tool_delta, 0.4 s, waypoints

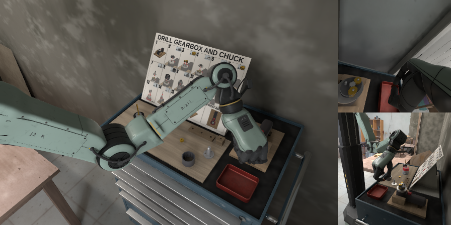R 201 606 455, 2 100 -1, 48 -2 -88, 0, tips 22 43 128, 25 69 131, 8 54 77, -14 52 68. Base. Camera 711, -3 67 74, 100 5 0

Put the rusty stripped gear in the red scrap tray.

R465518552499499525500t500506498i501495497m500500499r500501499 B500500500
